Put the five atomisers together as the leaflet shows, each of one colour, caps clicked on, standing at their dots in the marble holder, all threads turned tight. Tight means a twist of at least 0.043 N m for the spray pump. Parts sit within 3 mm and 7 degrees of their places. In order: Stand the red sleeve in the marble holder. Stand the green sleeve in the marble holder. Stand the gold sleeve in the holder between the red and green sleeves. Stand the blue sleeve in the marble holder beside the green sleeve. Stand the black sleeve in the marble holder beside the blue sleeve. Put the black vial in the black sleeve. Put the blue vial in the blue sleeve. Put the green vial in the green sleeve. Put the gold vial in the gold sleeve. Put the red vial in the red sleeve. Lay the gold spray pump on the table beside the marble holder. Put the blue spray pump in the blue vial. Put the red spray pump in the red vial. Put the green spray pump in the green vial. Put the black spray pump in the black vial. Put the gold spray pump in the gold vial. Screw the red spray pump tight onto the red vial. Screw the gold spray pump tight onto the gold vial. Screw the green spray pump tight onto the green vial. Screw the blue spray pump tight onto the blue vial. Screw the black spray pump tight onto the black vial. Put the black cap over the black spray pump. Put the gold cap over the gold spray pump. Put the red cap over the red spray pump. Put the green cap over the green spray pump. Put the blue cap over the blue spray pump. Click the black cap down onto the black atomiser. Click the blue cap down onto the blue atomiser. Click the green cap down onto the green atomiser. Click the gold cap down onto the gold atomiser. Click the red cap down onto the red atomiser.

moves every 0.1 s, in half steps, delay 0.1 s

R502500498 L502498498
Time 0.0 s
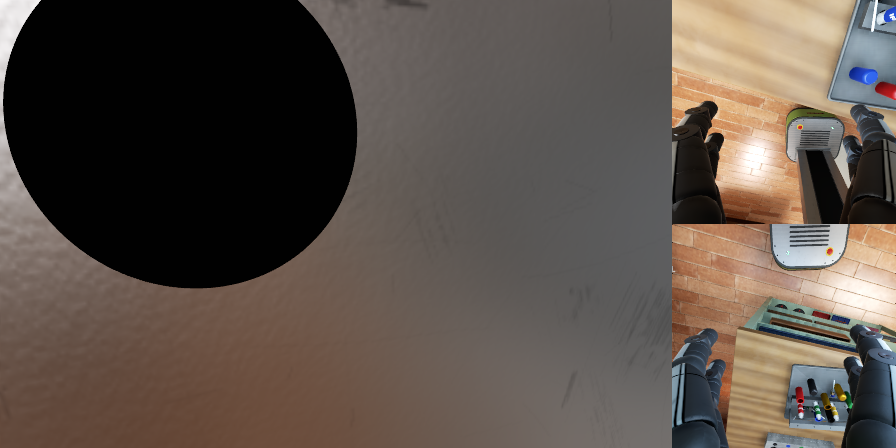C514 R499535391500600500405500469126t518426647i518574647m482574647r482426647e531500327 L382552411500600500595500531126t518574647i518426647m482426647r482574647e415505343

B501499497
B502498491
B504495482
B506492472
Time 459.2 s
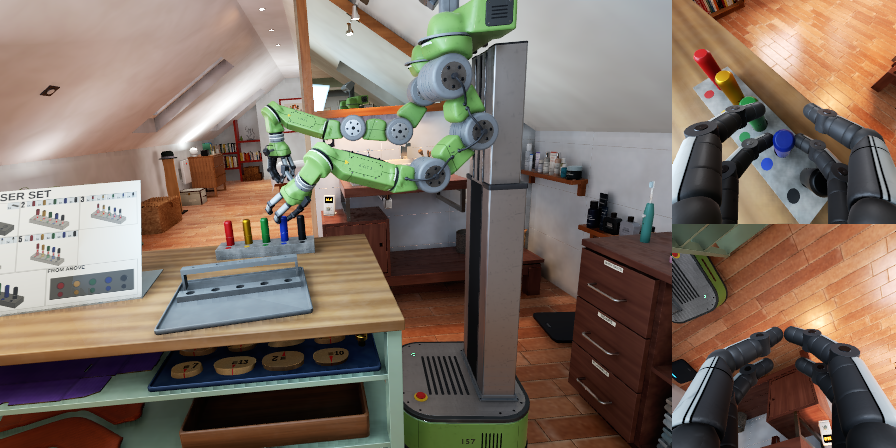C514 R443545629502599510409497542000t518492646i518508647m482520647r482480647e517500618 L453560533444567549566501575037t518526647i518474647m482483647r482518648e563534515

hold
Lm500507498r500493498
Lm500502499r500497499
Li500499500m500499500r500501500
Lt500502500i500498500m500499500r500501500
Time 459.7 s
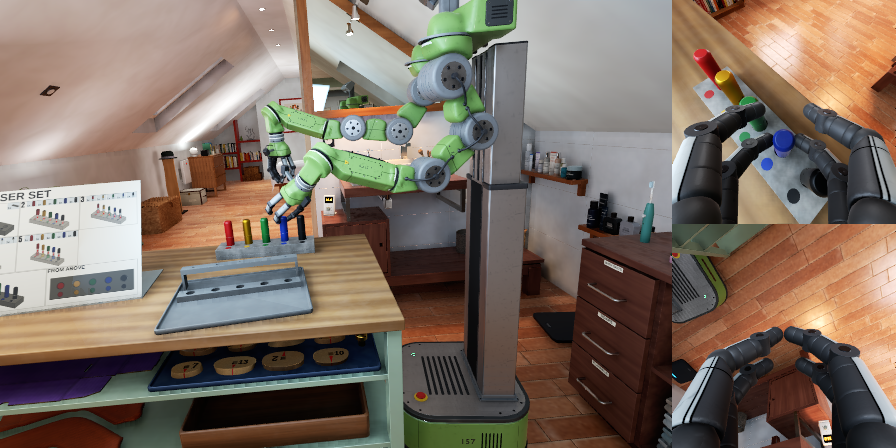C514 R443545629502599510409497542000t518492646i518508647m482520647r482480647e517500618 L453560533444567549566501575037t518526647i518473647m482482648r482519648e563534515

Lt500503500i500497500m500498500r500502500
Lt500504500i500497500m500498500r500503500
Lt500504500i500496500m500496500r500504500
Lt500501500i500498500m500494499r500506499
Lt500498500i500501500m500492499r500508499
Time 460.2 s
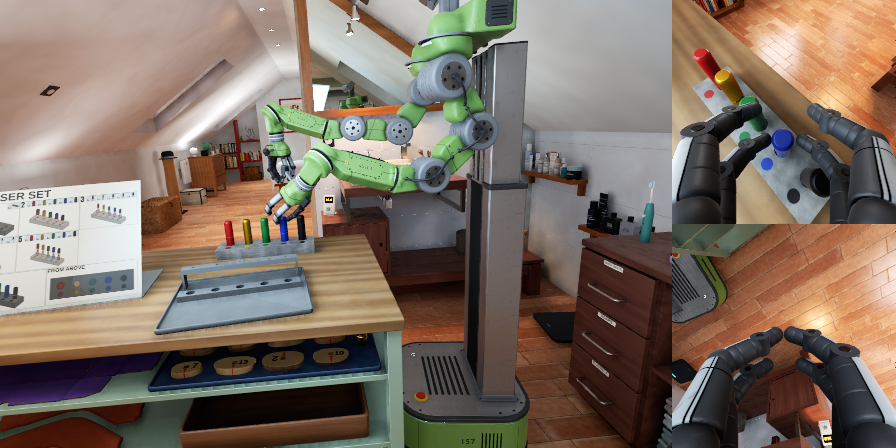C514 R443545629502599510409497542000t518492646i518508647m482520647r482480647e517500618 L453560533444567549566501575046t518531647i518469647m482478648r482523648e563534515

Li500503500m500494499r500506499
Lr500503499
L502488500m500499500
L502474500
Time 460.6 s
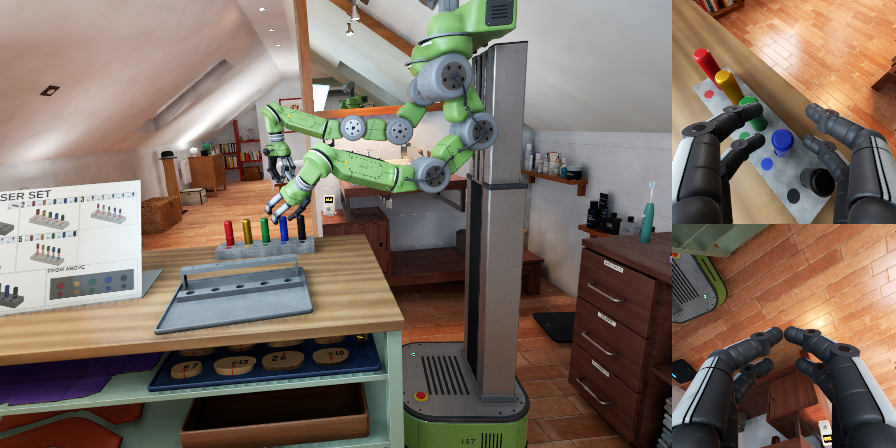C514 R443545629502599510409497542000t518492646i518508647m482520647r482480647e517500618 L453559533444567549566501575041t518528647i518472647m482472647r482528647e563534515

L502464500
L504464500
L504476500
L502490500
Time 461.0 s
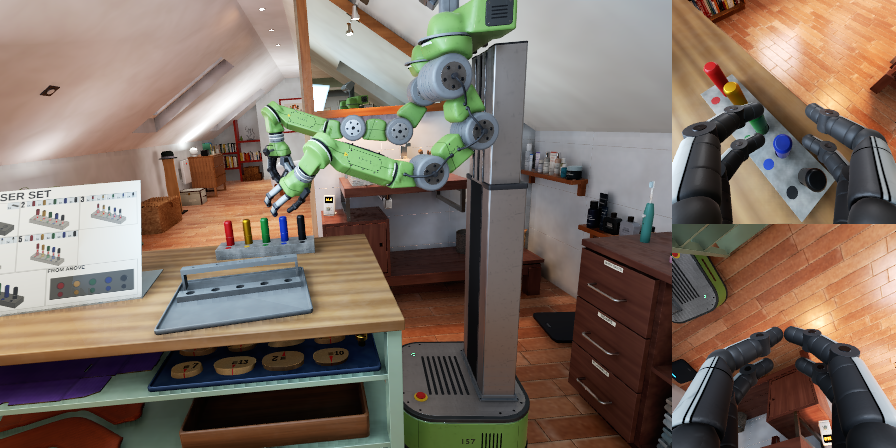C514 R443545629502599510409497542000t518492646i518508647m482520647r482480647e517500618 L453553533444567549566501575040t518528647i518472647m482472647r482528647e562532515

hold
hold
L512494502494494484500t500496500i500503500m500503500r500497500
L524490503485486466500t500494500i500505500m500505500r500495500
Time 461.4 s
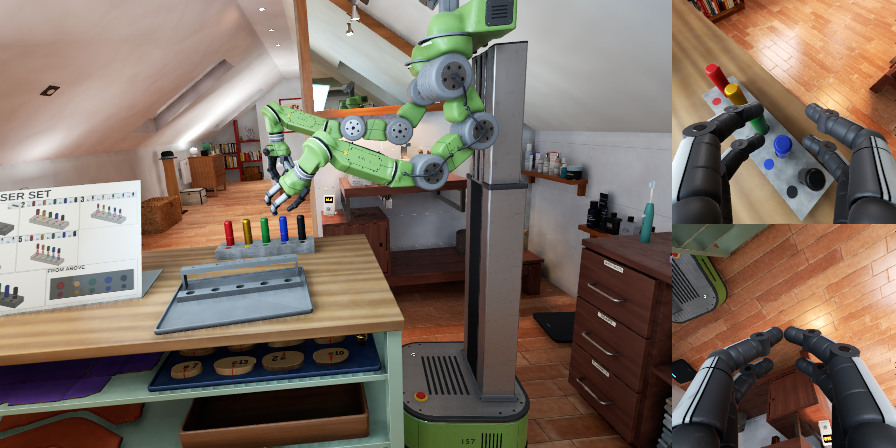C514 R443545629502599510409497542000t518492646i518508647m482520647r482480647e517500618 L454553533446570547565499576039t518528647i518472647m482472647r482528647e561531515

L530490505477478457500t500494500i500505500m500505500r500495500
L530490507473474455500t500494500i500505500m500505500r500495500e456464513
L530488505471472455500t500494500i500505500m500505500r500495500e446474515
L528490503471472459500t500494500i500505500m500505500r500495500e446472519
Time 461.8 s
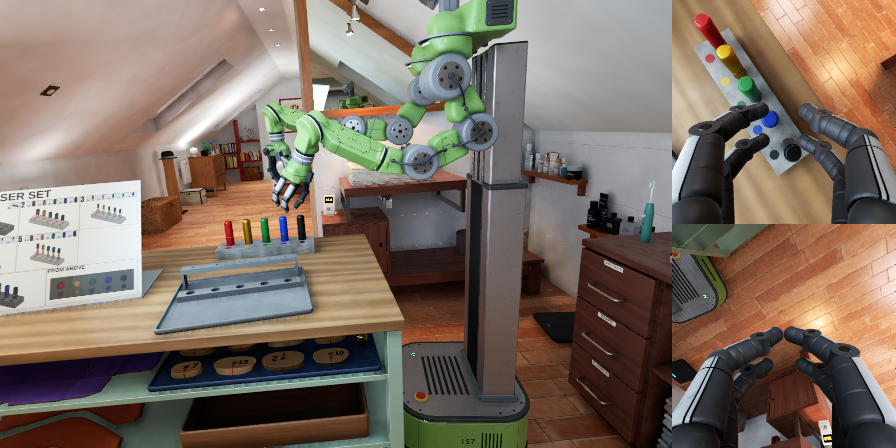C514 R443545629502599510409497542000t518492646i518508647m482520647r482480647e517500618 L460551533466591523549496587025t518520647i518478647m482478647r482522647e553524517

L522502503477478469500t500494500i500505500m500505500r500495500
L516512504485484478500t500494500i500505500m500505500r500495500
L510512502492492488500t500494500i500505500m500505500r500495500
L504500500t500494500i500505500m500505500r500495500
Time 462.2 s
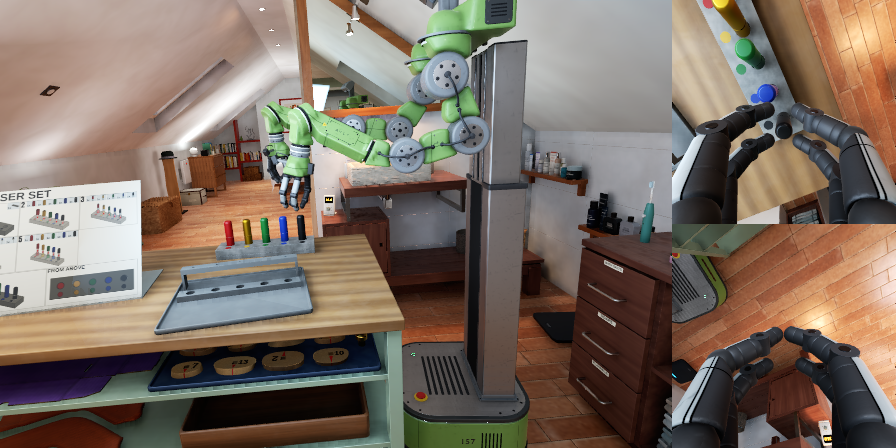C514 R443545629502599510409497542000t518492646i518508647m482520647r482480647e517499618 L464553533480598508537500593014t518513647i518483647m482483647r482517647e548520520

Lt500494500i500505500m500505500r500495500
Lt500494500i500505500m500505500r500495500
Li500505500m500505500r500495500
L502500500i500505500m500505500r500495500
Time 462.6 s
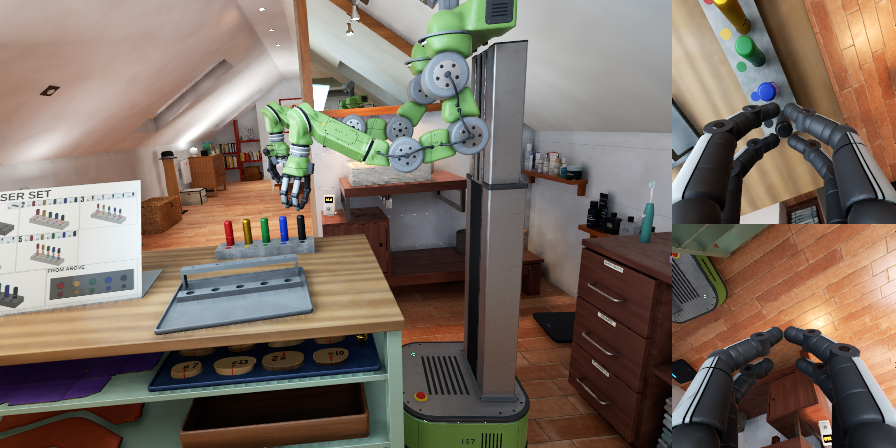C514 R443545629502599510409497542000t518492646i518508647m482520647r482480647e517499618 L464553533481598508538500593001t518506647i518489647m482489647r482511647e548519520

Li500505500m500506500r500495500
L502502500t500499500i500503500m500503500r500497500
Lt500493497i500509496m500508496r500492496
Lt500491496i500511495m500510495r500489495
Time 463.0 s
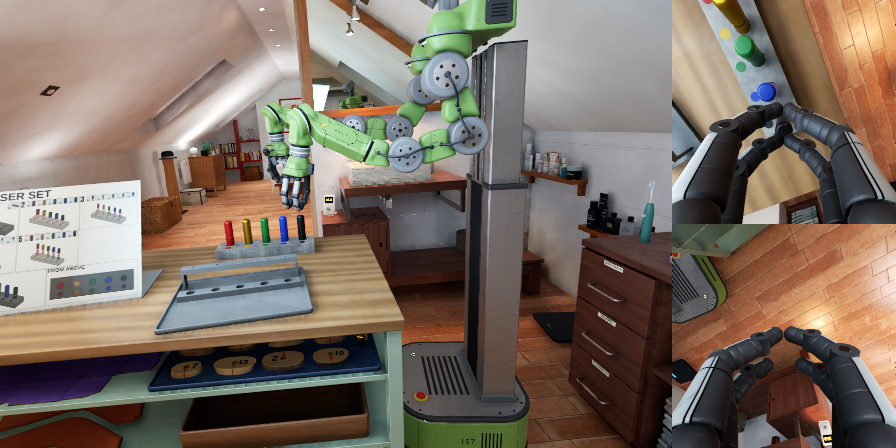C514 R443545629502599510409497542000t518492646i518508647m482520647r482480647e517499618 L464553533481598508538500593000t518504647i518492647m482494646r482506646e548520520

Lt500496498i500506498m500504498r500495498
Lt500496498i500506497m500504498
L502502500t500497498i500505497r500496498
L502510500i500505497m500504498r500496498
L500516500i500505498
L500518500
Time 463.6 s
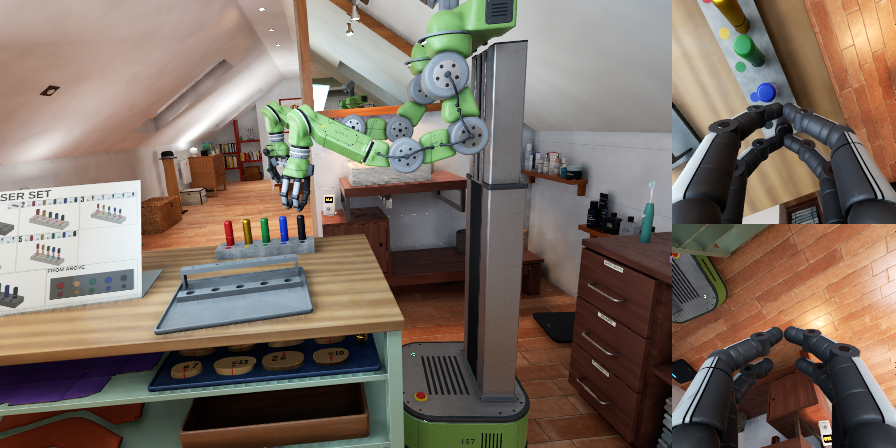C514 R443545629502599510409497542000t518492646i518508647m482520647r482480647e517499618 L464554533481598508538500593000t518505647i518492646m482494646r482506646e548520520

L502518500
L504518500i500505498
L504524500
L504534500t500497498m500504499
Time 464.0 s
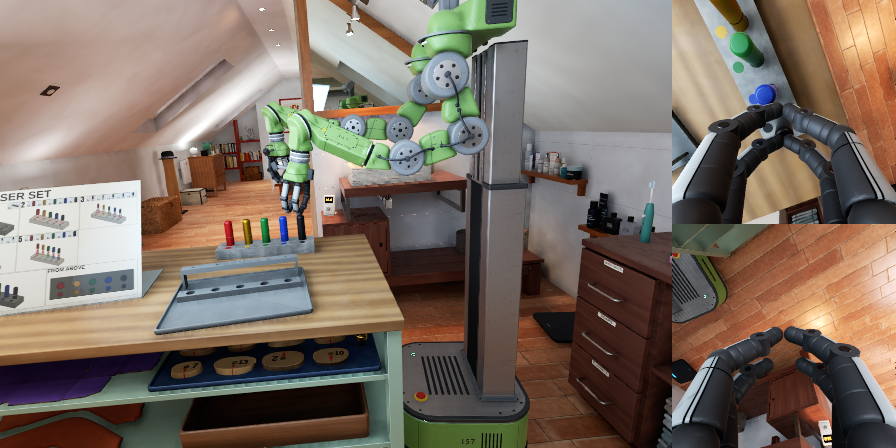C514 R443545629502599510409497542000t518492646i518508647m482520647r482480647e517499618 L464557534480598508538500593000t518505647i518492647m482494646r482506646e548522520

L504536500r500497499
hold
L502534498t500497499i500504498
L502534498r500496500
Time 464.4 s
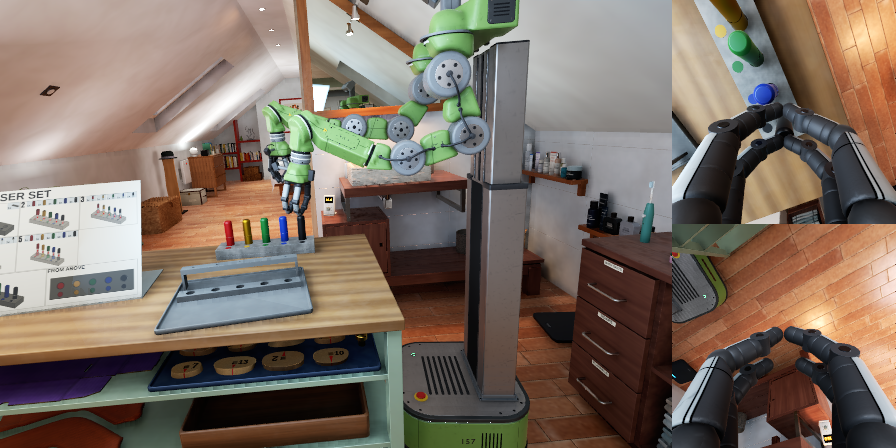C514 R443545629501599510409497542000t518492646i518508647m482520647r482480647e517499619 L464558534480598507538501593000t518505646i518492646m482494645r482507644e548522520

hold
L506532500
L506518500
L504502498t500498498
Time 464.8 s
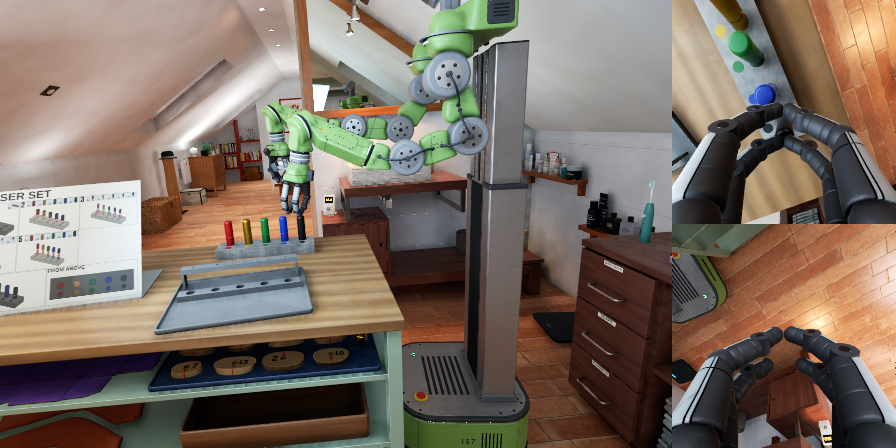C514 R443545629502599510409497542000t518492646i518508647m482520647r482480647e517499619 L464558534481598507538501593000t518505646i518492646m482494645r482507645e548521520

L502492498
L498486498r500496499
L478482499
L456486499
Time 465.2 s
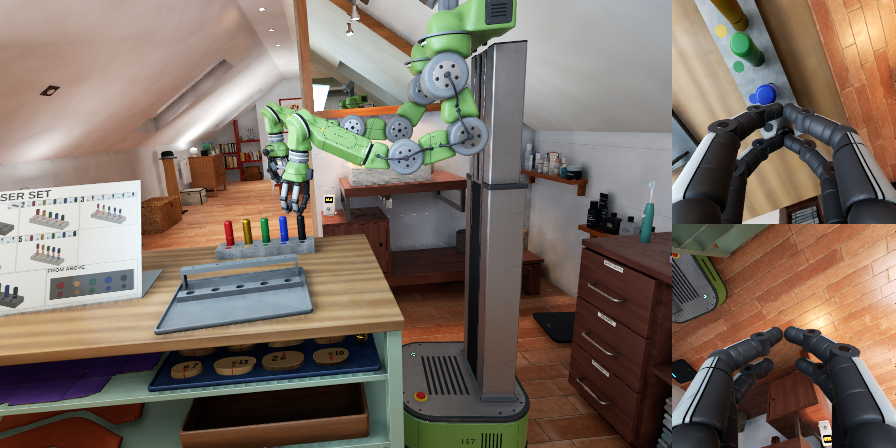C514 R442545629502599510409497542000t518492646i518508647m482520647r482480647e517499618 L463557533481598508538500593000t518505646i518492646m482494646r482507646e548521520

L444494497t500497499
L444504497e444494503
L464510497e466504501
L490512498e490508500
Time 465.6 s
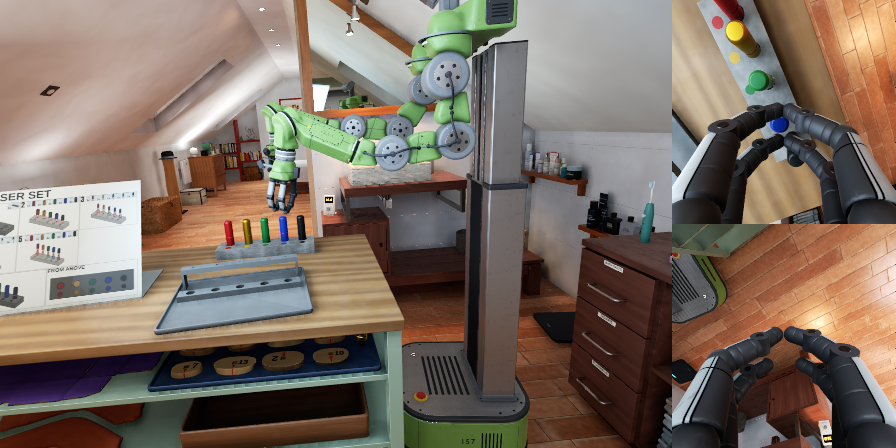C514 R443545629502599510409497542000t518492646i518508647m482520647r482480647e517500618 L451556533481598508538500593000t518505646i518492646m482494646r482507646e536518521

Re496496500 L504514500e500512500
L506520500
L504530500i500503499
L502536500
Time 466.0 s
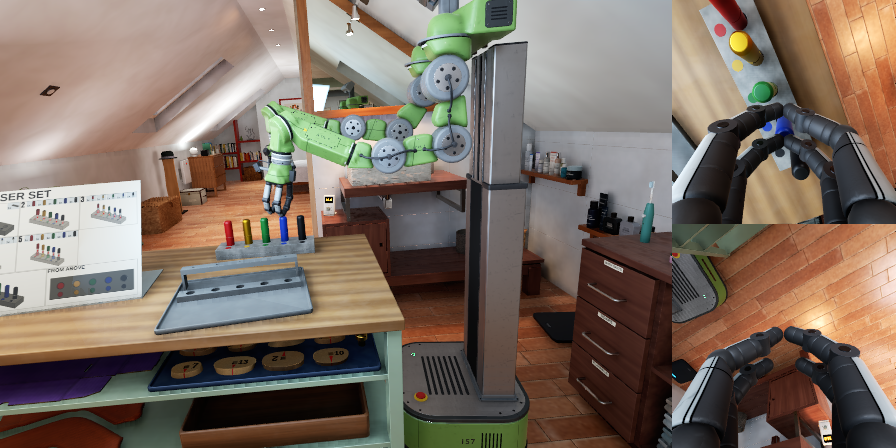C514 R443544629502599510409497542000t518492646i518508647m482520647r482480647e517500618 L450557533480598508538500593000t518505646i518492646m482494646r482507646e536519521

L502536498
hold
hold
Lt500498499
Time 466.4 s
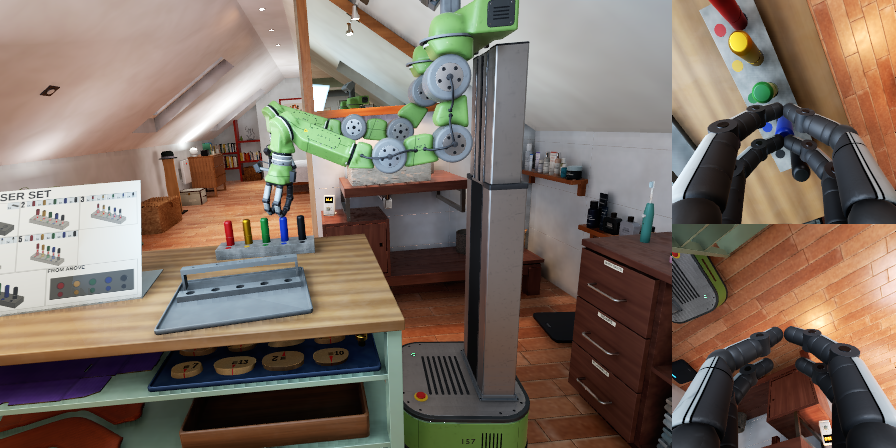C514 R443545629502599510410497542000t518492646i518508647m482520647r482480647e517500619 L450558533480598507538501593000t518505646i518492646m482494645r482507645e535520521

hold
L504528500
L504512500
L504498500
L504490498
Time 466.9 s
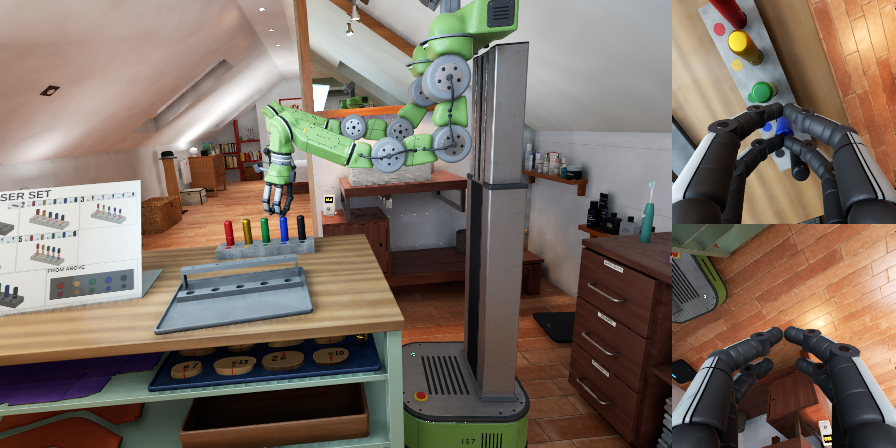C514 R443545629502599510409497542000t518492646i518508647m482520647r482480647e517500619 L450558533481598507538500593000t518505646i518492646m482494645r482507645e535519521

L492484498
L468482497
L448490497
L436498498
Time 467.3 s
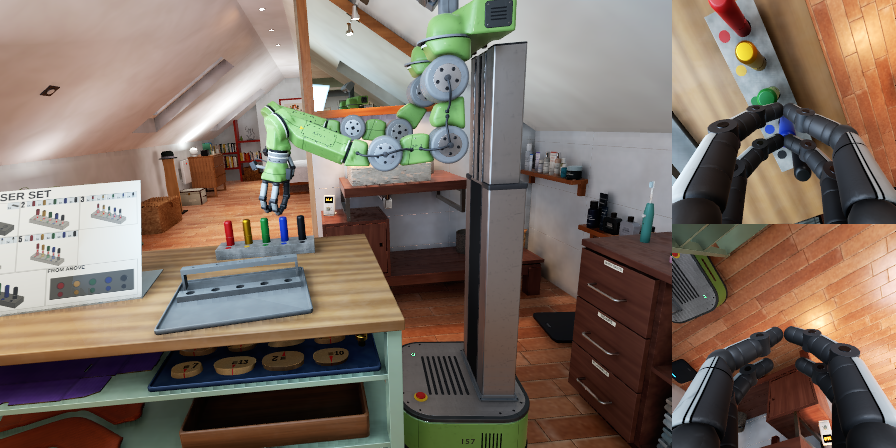C514 R443545629502599510409497542000t518492646i518508647m482520647r482480647e517500618 L447555533481598508538500593000t518505646i518492646m482494646r482507646e532517521

L446506497
L474510499
L498514498
L506518500t500497499
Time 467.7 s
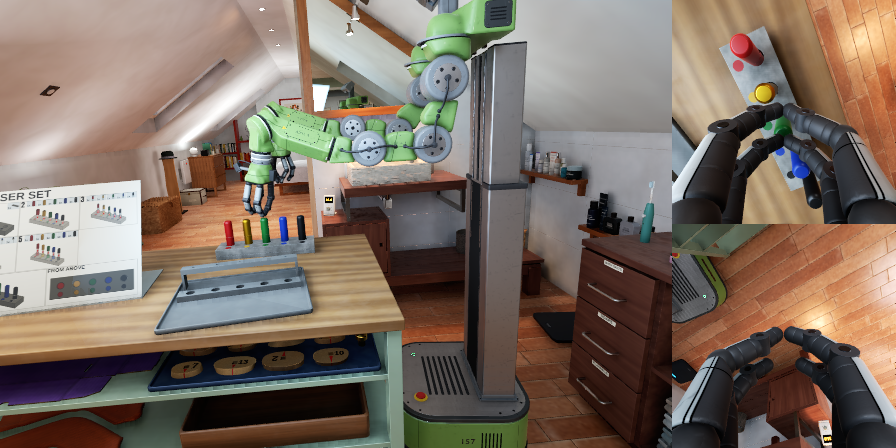C514 R442545629502599510409497542000t518492646i518508647m482520647r482480647e517500618 L436556532482598508538500593000t518505646i518492646m482494646r482507646e523513521

L506524500
L504534500
L502538500
hold
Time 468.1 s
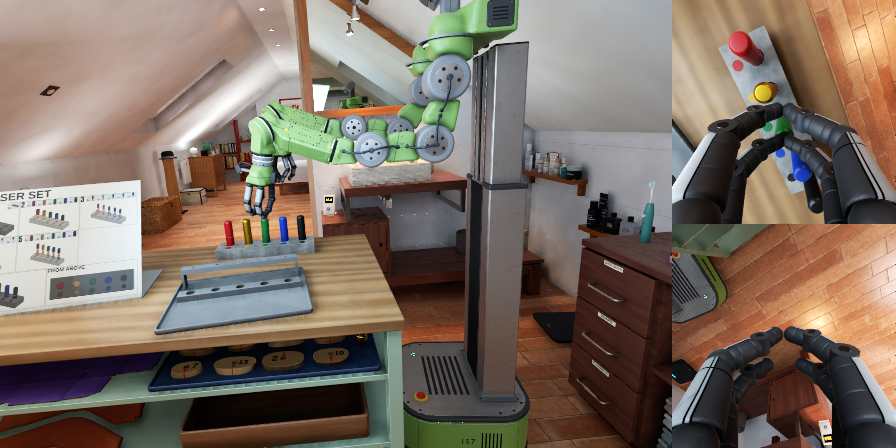C514 R444544629501599510410497542000t518492646i518508647m482520647r482480647e517500618 L436557532480598508538500593000t518505646i518492646m482494645r482507645e523515521

hold
hold
hold
L506518500
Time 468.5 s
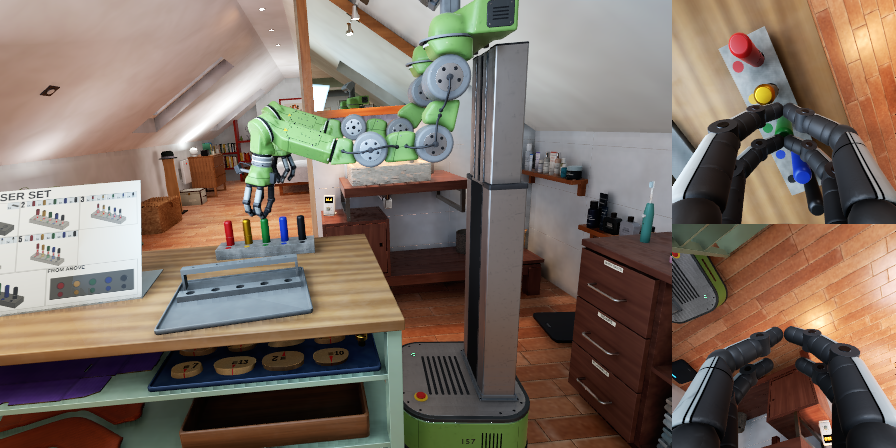C514 R443545629502599510409497542000t518492646i518508647m482520647r482480647e517500619 L436558532480598507537501593000t518505646i518492646m482494645r482507645e523514521

L506504500
L502494500
L498486498
L478482499t500498499
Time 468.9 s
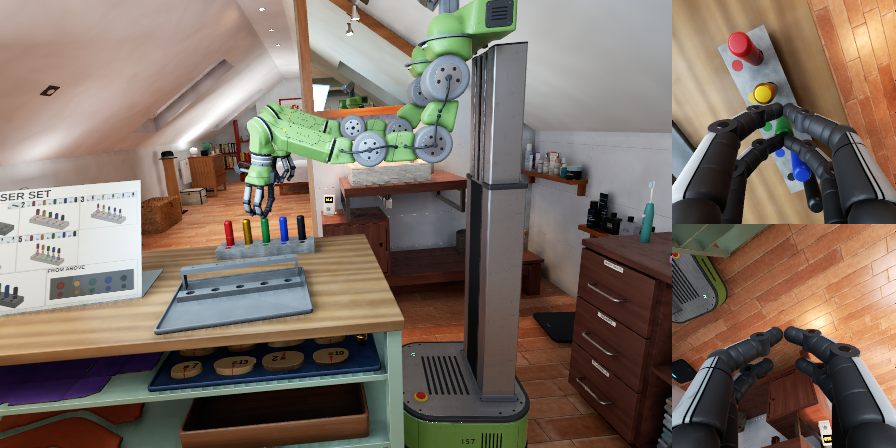C514 R442545629502599510409497542000t518492646i518508647m482520647r482480647e517500619 L436557532481598508538500593000t518505646i518492646m482494646r482507646e523514521

L456484497
L444494497
L444504497
L466510497
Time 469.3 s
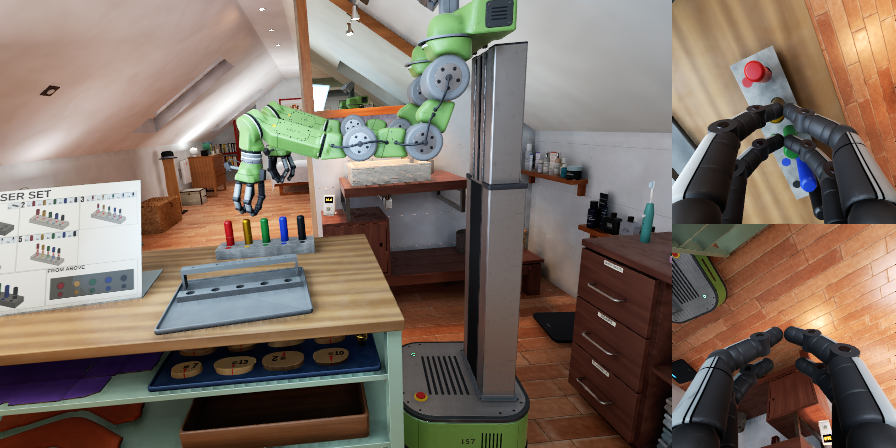C514 R443545629502599510409497542000t518492646i518508647m482520647r482480647e517500618 L426555532481598508538500593000t518505646i518492646m482494646r482507646e512507521

L490514498
L502516500
L506520500
L506530500
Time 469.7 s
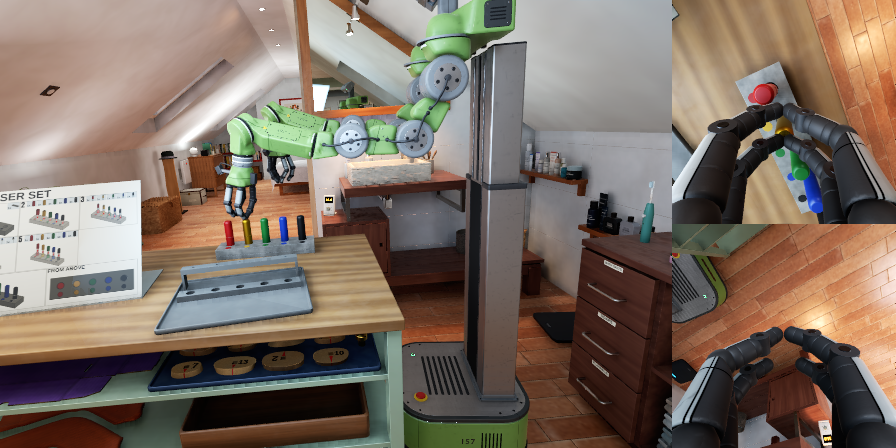C514 R443545629502599510409497542000t518492646i518508647m482520647r482480647e517500618 L422557531481598508538500593000t518505646i518492646m482494646r482507646e511507521

L504538500
L502538500
hold
hold
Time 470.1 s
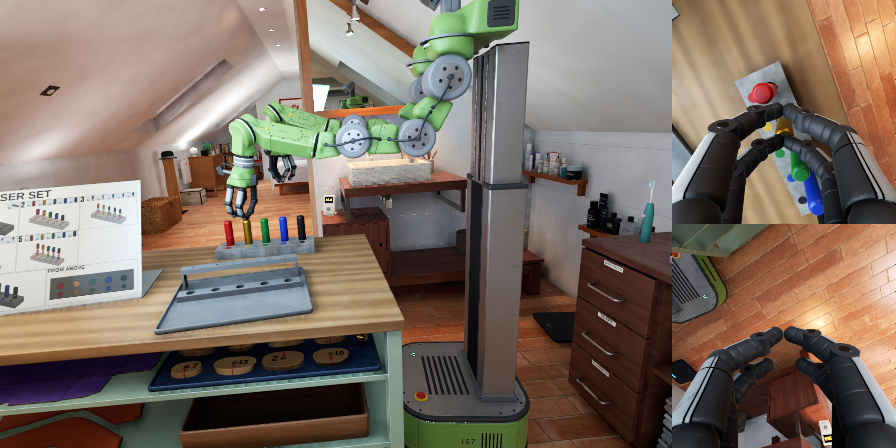C514 R444544629501599510410497542000t518492646i518508647m482520647r482480647e517500618 L422558532480598507538501593000t518505646i518492646m482494645r482507645e510507521

hold
L506518498
L506504498
L504494500
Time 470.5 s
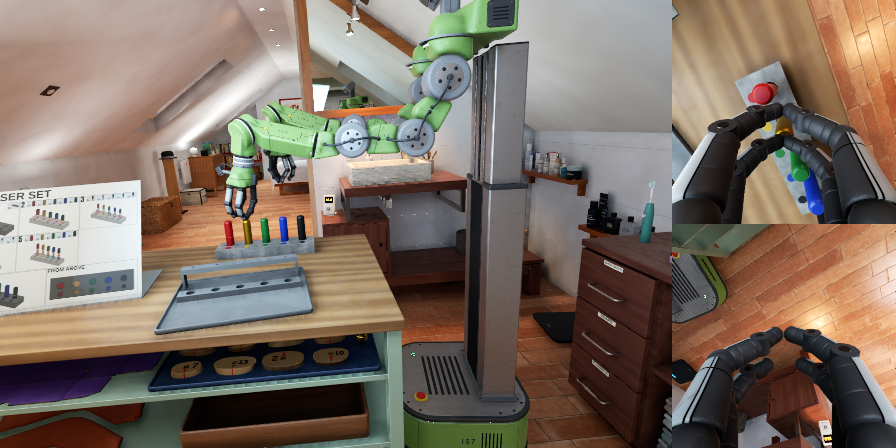C514 R443545629501599510409497542000t518492646i518508647m482520647r482480647e517500619 L422558531481598507538500593000t518505646i518492646m482494645r482507645e510507521

L500486500
L478482499
L454484495
L442494496t500497499
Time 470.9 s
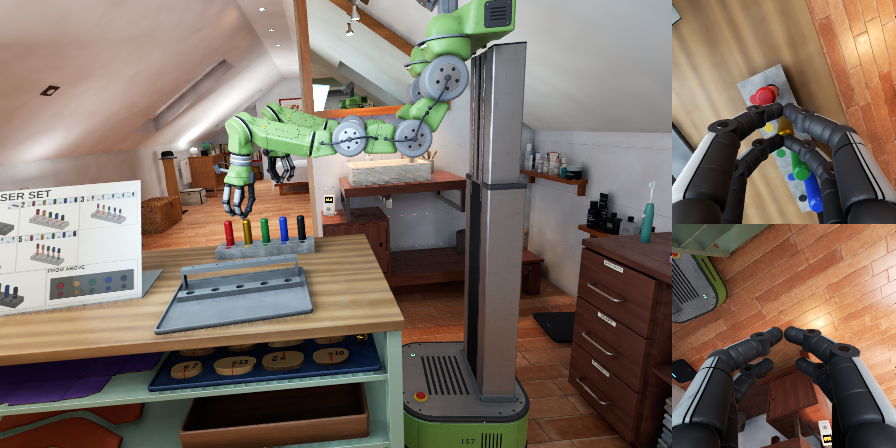C514 R443545629502599510409497542000t518492646i518508647m482520647r482480647e517500618 L420556531481598508538500593000t518505646i518492646m482494646r482507646e509505521

L442504496
L464508499
L490512500
L504516500
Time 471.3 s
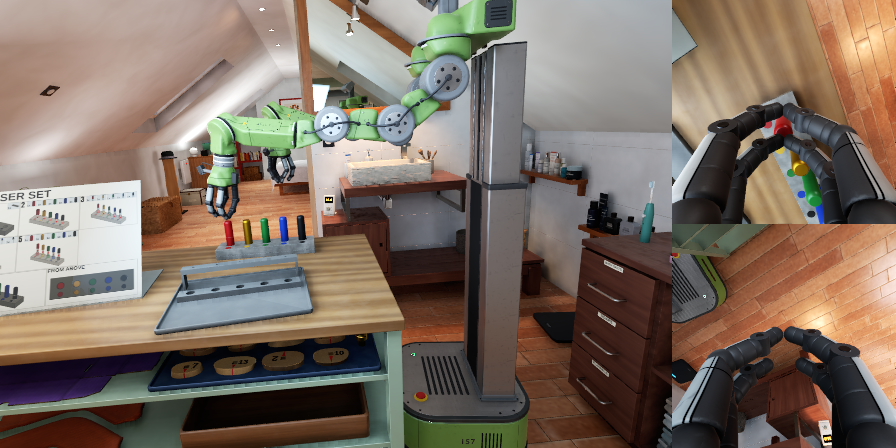C514 R442545629502599510409497542000t518492646i518508647m482520647r482480647e517500618 L408557530482598508538500593000t518505646i518492646m482494646r482507646e498495521

L508520500
L508530500
L506538500m500503499
L504538500
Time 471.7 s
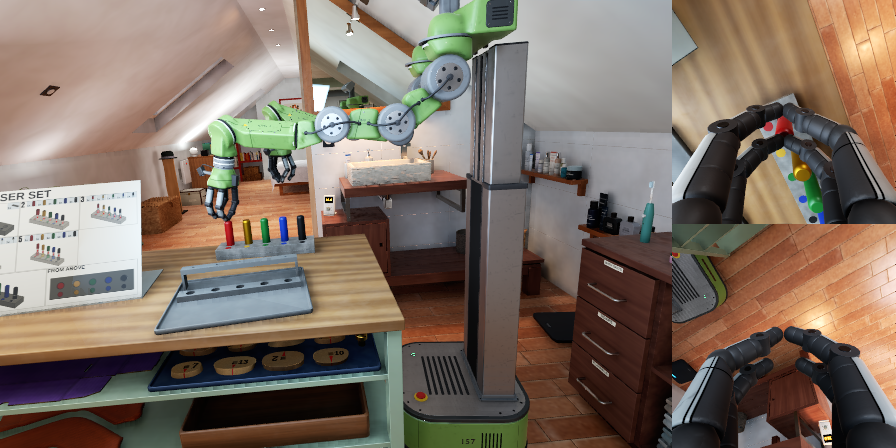C514 R444544629501599510410497542000t518492646i518508647m482520647r482480647e517500618 L408557530480598508537500593000t518505646i518492646m482494645r482507645e498496521

hold
L506536500
hold
hold
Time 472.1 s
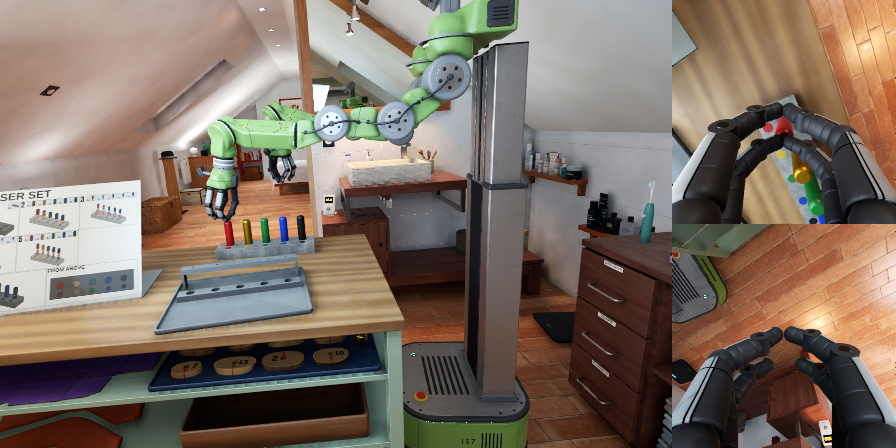C514 R443545629502599510410497542000t518492646i518508647m482520647r482480647e517500618 L408558531480598507537501593000t518505646i518492646m482493645r482507645e497495521

L508522500t500501499i500501499m500501500r500499500
L508510500t500513501i500489501m500489502r500511502
L504498498t500526501i500476501m500476502r500524502
L504486498t500528500i500473500m500472502r500528502
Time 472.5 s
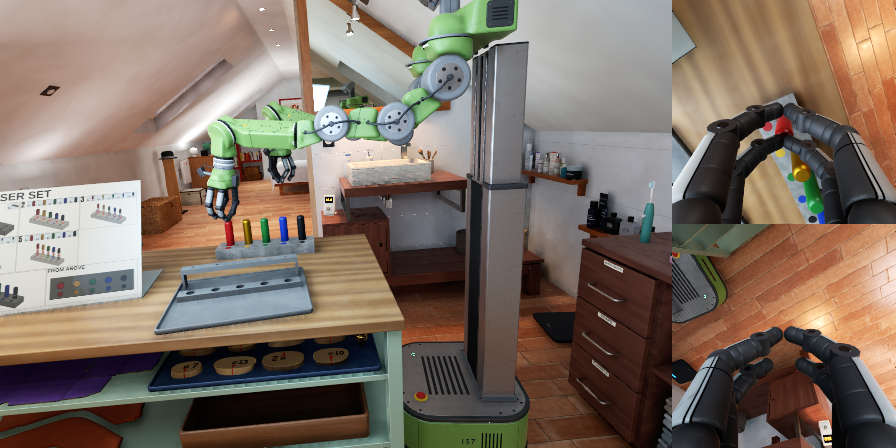C514 R443545629502599510409497542000t518492646i518508647m482520647r482480647e517500618 L408558531481598507538500593008t518512646i518488646m482492644r482508644e498495521

L506470500i500481500m500476501r500527501
L510454502t500508499m500489500r500514500
L520442499t500501500i500497500m500497500r500504500
L532438499r500499500
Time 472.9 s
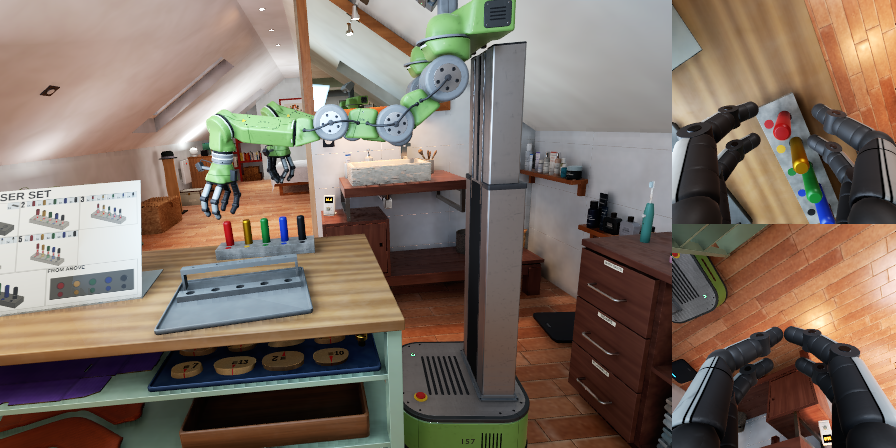C514 R443545629502599510409497542000t518492646i518508647m482520647r482480647e517500618 L408552530481598508538500593053t518535646i518466647m482466647r482536646e498494521

L548446497r500498500
L562458494
L570464494t500499500i500501500r500499500
L570468494r500499500
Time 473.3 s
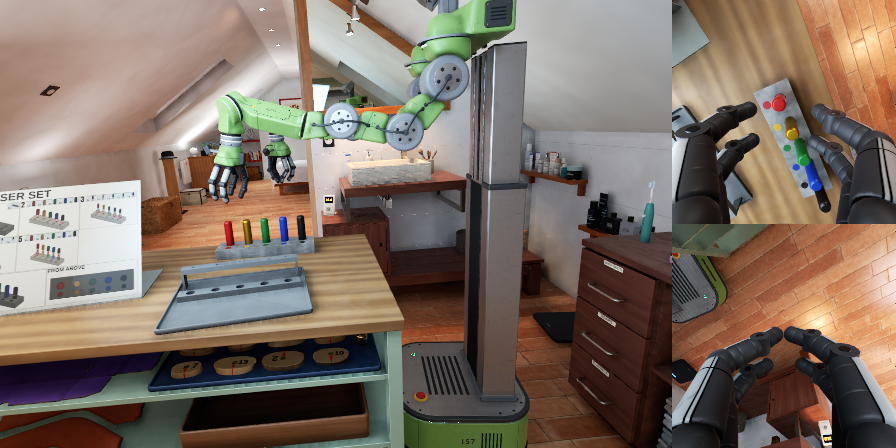C514 R443545629502599510409497542000t518492646i518508647m482520647r482480647e517500618 L419540529480598508538500593053t518534646i518465647m482466647r482535646e510495520

L562474496
L548480497
L526488499
hold
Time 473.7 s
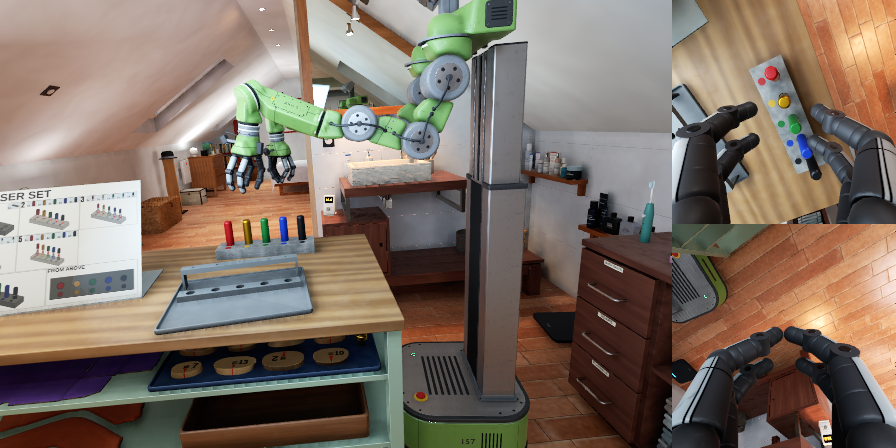C514 R443545629502599510409497542000t518492646i518508647m482520647r482480647e517500618 L430535529480598508538500593052t518534646i518466647m482466647r482534646e517496520

hold
hold
hold
hold
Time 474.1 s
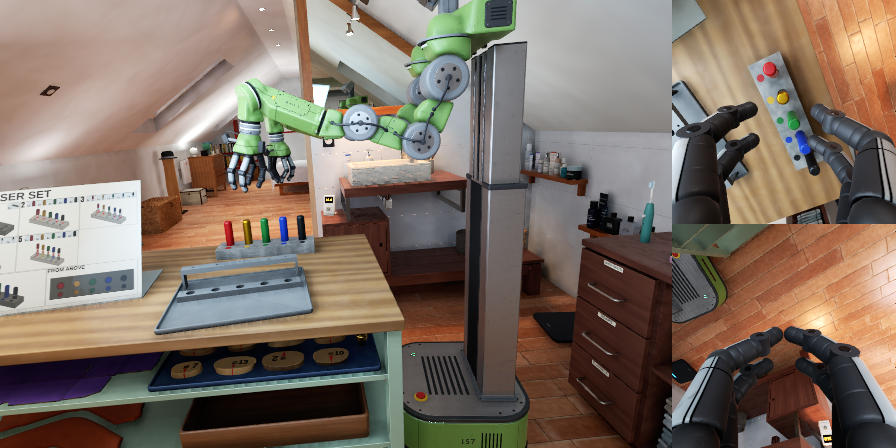C514 R443545629502599510409497542000t518492646i518508647m482520647r482480647e517500618 L431535529481598508538500593052t518534646i518466647m482466647r482534646e517496520

hold
hold
hold
hold
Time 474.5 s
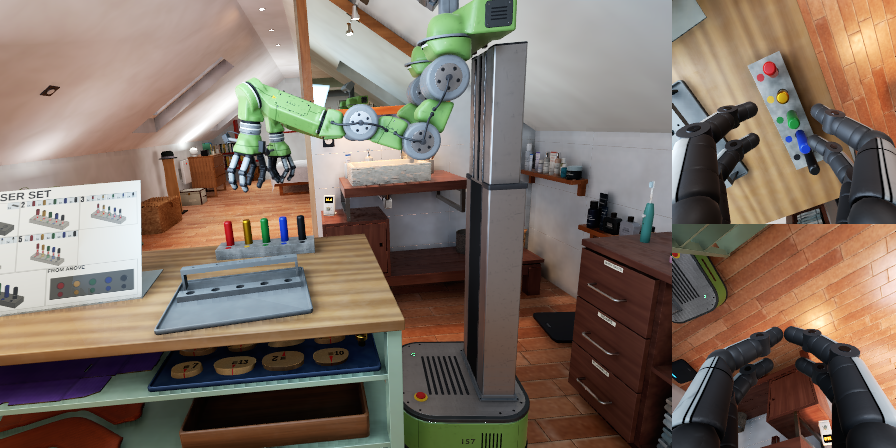C514 R443545629502599510409497542000t518492646i518508647m482520647r482480647e517500618 L431534529481598508538500593052t518534646i518466647m482466647r482534646e517496520

hold
hold
hold
hold
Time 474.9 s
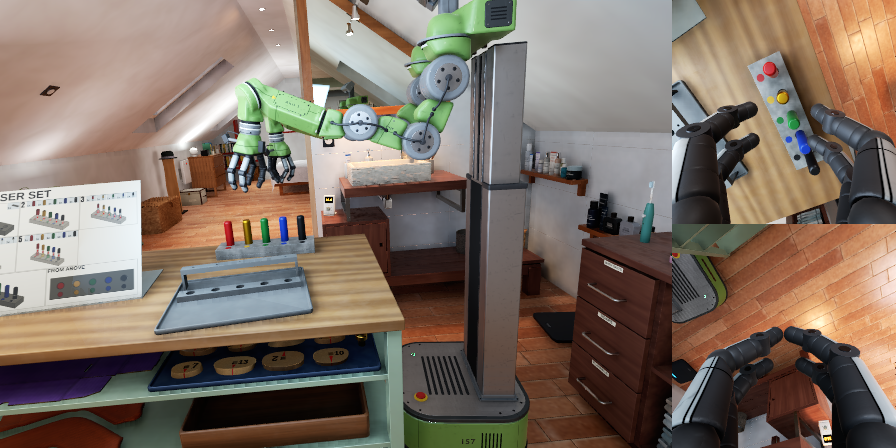C514 R443545629502599510409497542000t518492646i518508647m482520647r482480647e517500618 L431534529481598508538500593052t518534646i518466647m482466647r482534646e517496520

hold
hold
hold
hold
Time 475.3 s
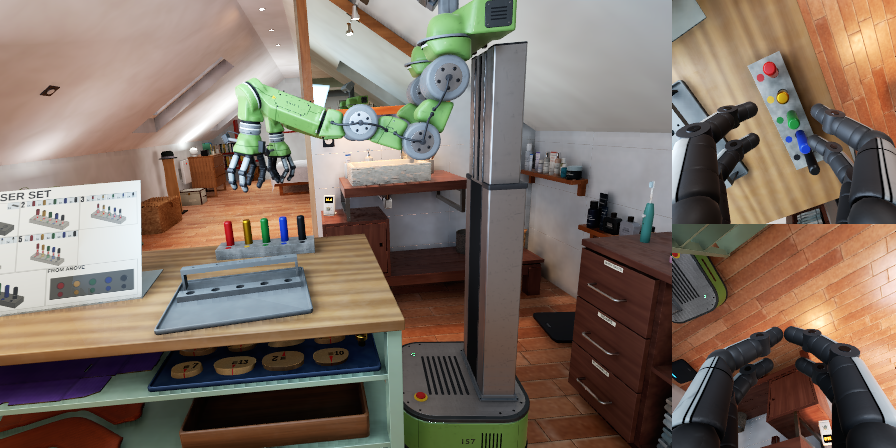C514 R443545629502599510409497542000t518492646i518508647m482520647r482480647e517500618 L431534529481598508538500593052t518534646i518466647m482466647r482534646e517496520

done
